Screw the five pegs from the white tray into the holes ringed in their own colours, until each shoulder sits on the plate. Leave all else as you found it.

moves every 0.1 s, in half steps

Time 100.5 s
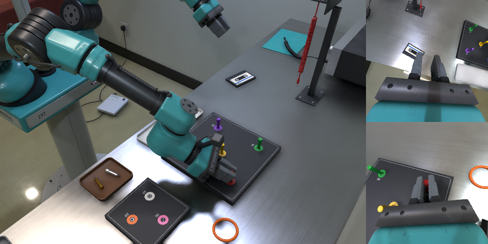C541 R532662384583549475471500404011 L537623503564566460447499415023

R502500498500526500500
R500498498500528500512
R500498500500520500500
hold
R500500500500502500500
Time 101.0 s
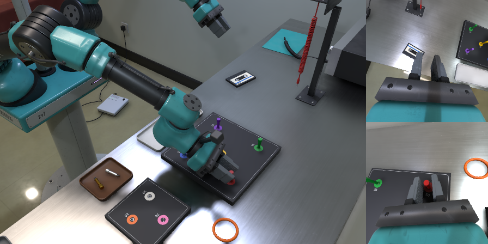C541 R533661383578549460454500411023 L537623503564566460447499415023

hold
hold
R498492502
R491480505
R481462510500498500500
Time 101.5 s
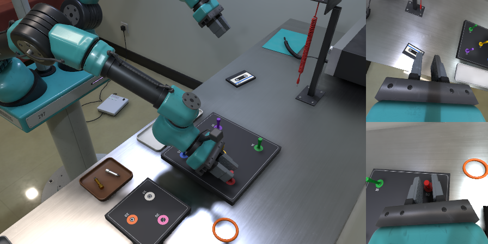C541 R532660384578549460454500411023 L537623503564566460447499415023

R470448517500496502537
R457434524500496502500
R449426529502496502500
R445424531502496502500
R443428530500496500500
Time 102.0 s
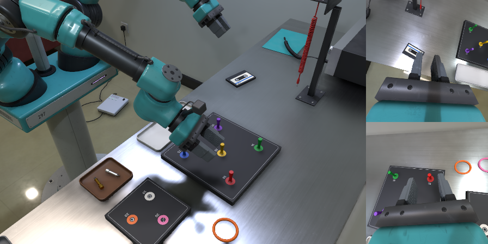C541 R520642390578550463457500410051 L537623503564566460447499415023

R445432531500494500500
R451446527
R464464519
R477484514500498502500
R487496505
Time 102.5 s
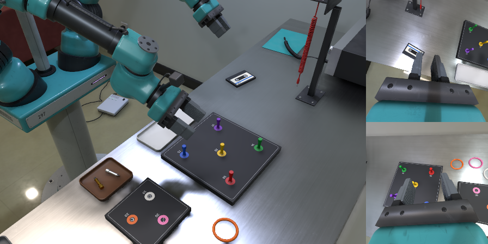C541 R509629396579550465460499408060 L537623503564566460447499415023

hold
hold
hold
hold
hold
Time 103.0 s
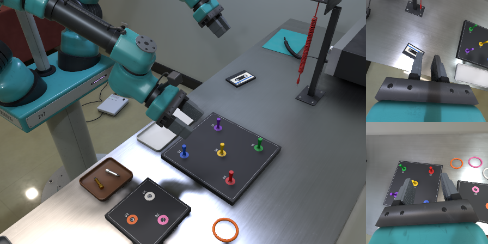C541 R508629396579551465460499408060 L537623503564566460447499415023

hold
hold
hold
hold
hold
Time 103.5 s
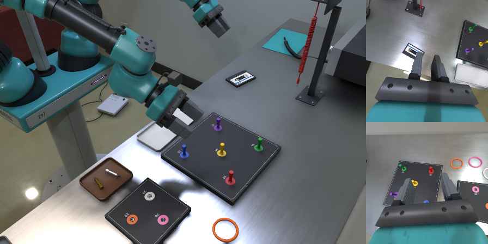C541 R508629396579551465460499408060 L537623503564566460447499415023

done
